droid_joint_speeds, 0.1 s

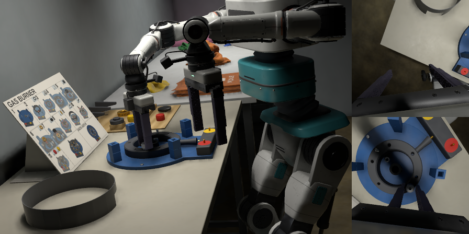R joints 88 -2 -99 57 -87 82 -133, 534 28 58, 0 0 -100, -20 98 0, 36. L joints 113 69 -107 96 -81 94 -151, 449 410 177, 0 0 -100, 5 -100 0, 128. Torso joints 345. Base. Camera 867 1586 587, -26 -92 -28, -94 31 -14

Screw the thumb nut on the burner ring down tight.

[-0.01, 0.00, 0.01, 0.01, -0.01, 0.00, -0.48, 0.72, 0.00, 0.00, 0.00, 0.00, 0.00, 0.00, 0.00, 0.00, 0.000, 0.000, 0.000, 0.00]
